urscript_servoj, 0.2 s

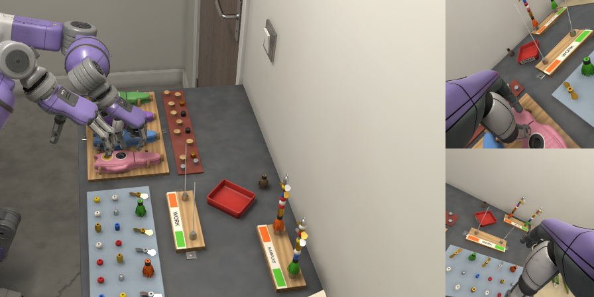R joints 129 59 -61 107 -103 98 -137, 521 -254 302, 0 0 -100, 100 0 0, 96, tips 15 -12 123, 21 106 124, 4 106 125, -13 107 122. L joints 105 21 -73 101 43 -93 71, 565 -5 87, -1 0 -100, -100 0 1, 13, tips 15 -27 124, 15 -66 125, 6 -43 74, -10 -40 66. Torso joints 379. Base. Camera 828 -1165 1088, -2 76 -65, 100 7 6
servoj([2.2470, 1.0220, -1.0615, 1.8621, -1.7926, 1.7136, -2.3827]) # right
rq_move(0) # right
set_thumb([0.015, -0.012, 0.123]) # right
set_index([0.021, 0.106, 0.124]) # right
set_middle([0.004, 0.106, 0.125]) # right
set_ring([-0.013, 0.107, 0.122]) # right
servoj([1.8330, 0.3611, -1.2728, 1.7580, 0.7422, -1.6271, 1.2419]) # left
rq_move(221) # left
set_thumb([0.015, -0.027, 0.124]) # left
set_index([0.015, -0.066, 0.125]) # left
set_middle([0.006, -0.043, 0.074]) # left
set_ring([-0.010, -0.040, 0.066]) # left
set_torso([0.379])
set_base([0.000, 0.000, 0.0000])

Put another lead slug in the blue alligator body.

servoj([2.2459, 1.0228, -1.0618, 1.8619, -1.7922, 1.7123, -2.3831]) # right
servoj([1.8542, 0.2939, -1.2760, 1.4549, 0.7422, -1.4525, 1.0832]) # left
set_base([0.000, 0.000, -0.0001])
